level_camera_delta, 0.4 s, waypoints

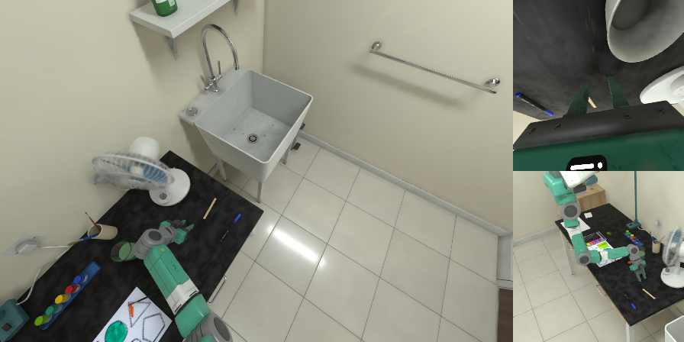R -326 836 112, 18 90 40, -91 0 42, 36. Base. Camera 869, 0 91 42, 100 0 0

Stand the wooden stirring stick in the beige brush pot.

R543512526500500500500 B500500500
